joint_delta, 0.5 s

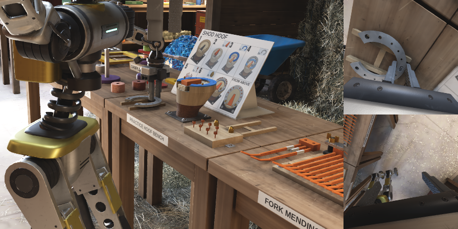R joints -5 126 27 94 -51 104 -161, 352 -381 383, 0 0 -100, 0 -100 0, 110. L joints 87 140 -110 123 -100 70 -46, 85 522 25, 0 0 -100, 50 87 0, 23. Torso joints 427. Base. Camera 519 -1034 452, -22 93 -29, 97 24 4

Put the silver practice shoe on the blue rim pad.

R499503502496502502498500 L414507721537644601515485 T498 B500500500
